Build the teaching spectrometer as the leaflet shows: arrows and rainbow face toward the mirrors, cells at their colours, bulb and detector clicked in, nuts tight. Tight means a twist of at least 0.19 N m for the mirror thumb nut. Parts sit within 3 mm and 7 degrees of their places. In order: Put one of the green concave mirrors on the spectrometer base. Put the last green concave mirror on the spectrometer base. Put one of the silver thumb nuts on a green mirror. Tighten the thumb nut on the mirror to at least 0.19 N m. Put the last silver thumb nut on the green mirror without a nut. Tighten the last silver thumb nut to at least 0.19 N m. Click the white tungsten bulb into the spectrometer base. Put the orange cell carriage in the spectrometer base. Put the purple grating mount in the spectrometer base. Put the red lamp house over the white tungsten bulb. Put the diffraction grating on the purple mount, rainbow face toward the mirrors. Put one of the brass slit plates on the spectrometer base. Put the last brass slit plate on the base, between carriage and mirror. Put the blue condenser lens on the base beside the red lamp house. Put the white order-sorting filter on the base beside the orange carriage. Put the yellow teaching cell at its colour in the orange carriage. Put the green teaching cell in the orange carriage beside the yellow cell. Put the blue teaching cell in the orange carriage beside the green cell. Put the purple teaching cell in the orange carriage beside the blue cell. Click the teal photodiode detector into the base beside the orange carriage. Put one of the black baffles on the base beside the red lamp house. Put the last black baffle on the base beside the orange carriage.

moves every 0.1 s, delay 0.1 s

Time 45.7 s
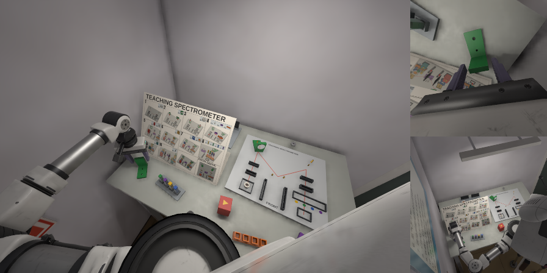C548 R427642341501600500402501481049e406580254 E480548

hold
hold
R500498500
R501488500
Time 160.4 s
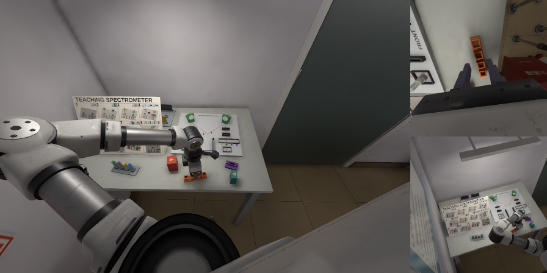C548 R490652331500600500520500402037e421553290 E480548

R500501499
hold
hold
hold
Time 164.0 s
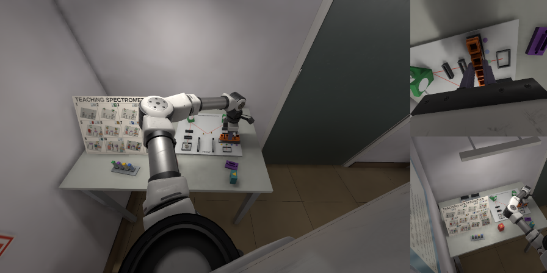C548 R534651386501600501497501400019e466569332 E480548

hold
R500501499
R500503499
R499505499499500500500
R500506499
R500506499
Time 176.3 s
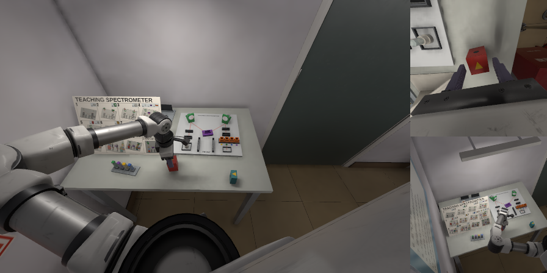C548 R461649345501600500516500401061e413556277 E480548

R501511500
hold
R500500500
hold
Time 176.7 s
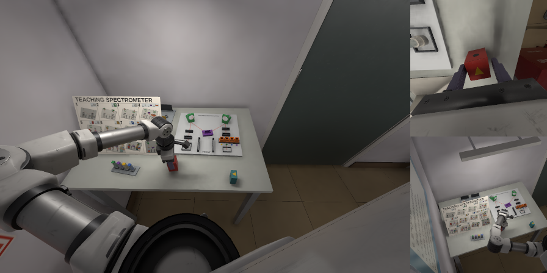C548 R461652345500600500516500401044e413558278 E480548

hold
R500498500
R500489500500498500500
R500479501500493500500
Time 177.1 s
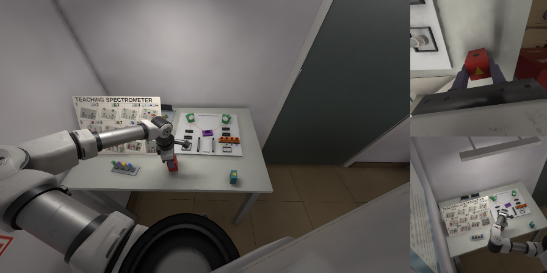C548 R461650345501600500517500401043e413557277 E480548

R501471504500483500500
R504467508500474500500
R506467513500469500500e503494503
R508470517500467500500e505498510
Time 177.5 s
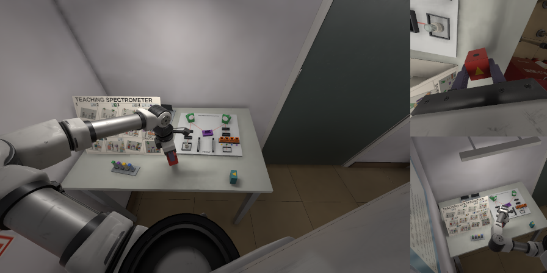C548 R462637349500600500550500413043e415551277 E480548

R511476523499467500500e510493518
R514481528500466500500e511499524
R516487533500464500500e511508529
R517492536500463500500e516505533
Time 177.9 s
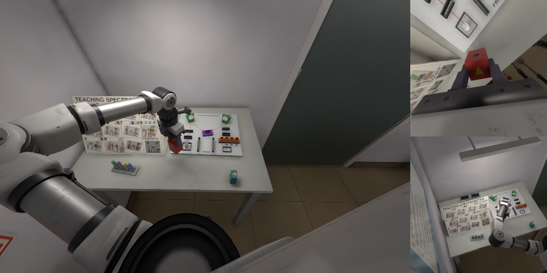C548 R468628360501600500586499450043e419552287 E480548

R518498535500465500500
R516504532500468501500
R511512524501478501500
R507521514501489500500
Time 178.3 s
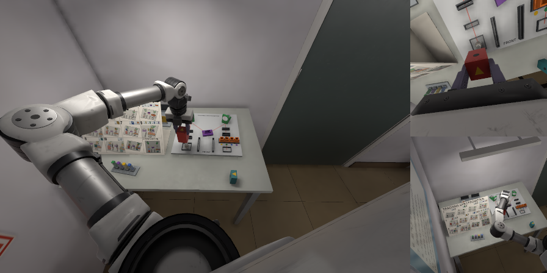C548 R474630374500600500600500493043e427552300 E480548

R503526506501496499500
R501527502
R500524500500500500500
R500518499
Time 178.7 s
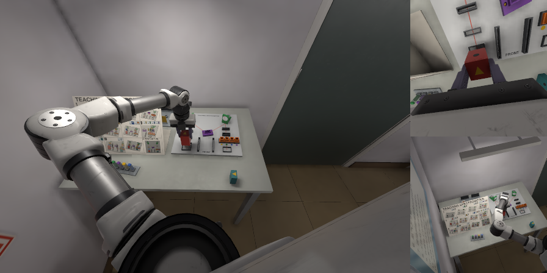C548 R475641375501600500600499496043e427558303 E480548

R500511499
R500505500
hold
hold
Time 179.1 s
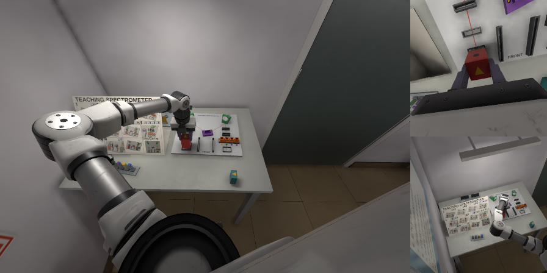C548 R475644375501600500600499496043e427560303 E480548

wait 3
R500501499
R499503499501500501500
R499505499
R499505500501500500500
R500506500
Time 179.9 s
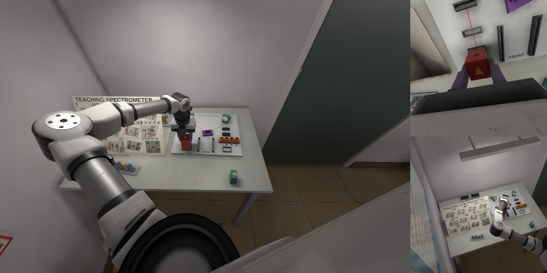C548 R475646375500600501600500496043e427560303 E480548

R500506500
R500506500
R500505500
R500505500
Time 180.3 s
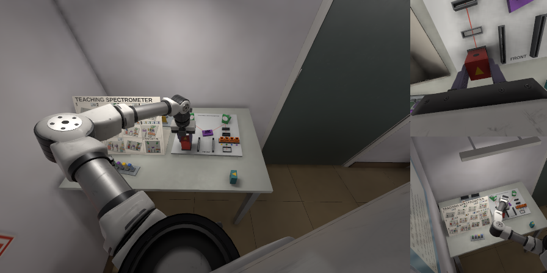C548 R475648375500600502600500496043e427562303 E480548

hold
R500500500
hold
hold
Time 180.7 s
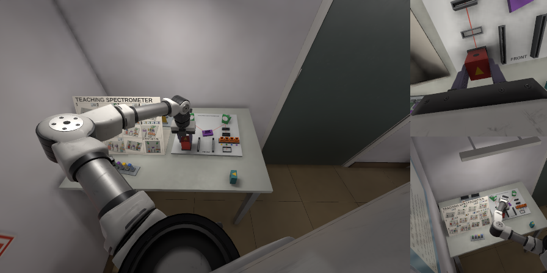C548 R475648375500600502600500496043e427562303 E480548

hold
hold
hold
R500500500500500500511
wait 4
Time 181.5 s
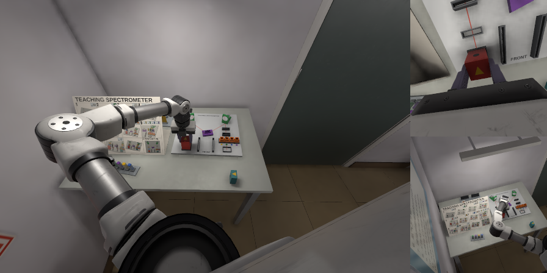C548 R475648375500600502600500496054e427562303 E480548

hold
R500499500
R500491500
R500482500
R500479500
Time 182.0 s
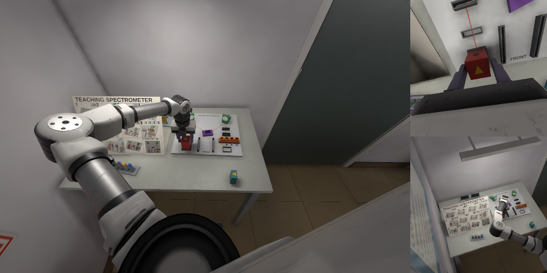C548 R475645375500600502600500496054e427560303 E480548

R500482500
R500490500
hold
hold
